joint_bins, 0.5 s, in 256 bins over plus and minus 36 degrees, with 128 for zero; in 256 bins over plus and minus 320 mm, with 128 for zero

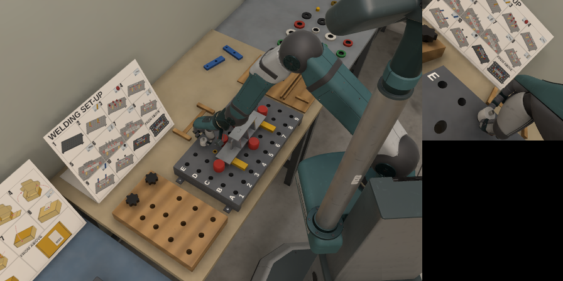R joints -53 51 110 -19 0, 387 452 900, 1 2 -100, 61 79 2, 10, tips 15 29 124, 15 64 125, 7 45 63. Torso joints 759. Base. Camera -473 476 2050, 60 -4 -80, -6 -100 0

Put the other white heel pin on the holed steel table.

128 134 125 125 128 0 128 128 128 128 128 128 128 128 128 128 128 128 128
